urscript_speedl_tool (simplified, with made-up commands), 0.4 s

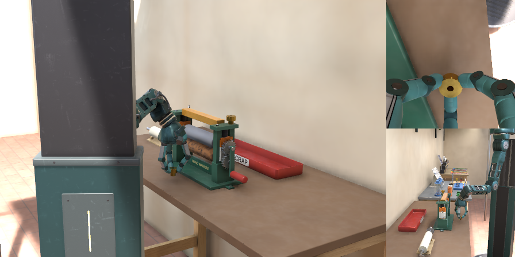R -65 527 1595, 1 100 0, -98 1 21, 23, tips 0 -20 152, 17 10 151, -16 9 152. Base. Camera 574, 0 24 97, 100 -1 0

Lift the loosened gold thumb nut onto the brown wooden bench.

speedl(in_tool([0.005, 0.000, 0.041, 0.00, 0.00, 0.03]), a=5)
rq_move(242)
set_thumb([0.000, 0.000, 0.000])
set_index([0.000, 0.000, 0.000])
set_middle([0.000, 0.000, 0.000])
set_base([0.000, 0.000, 0.000])
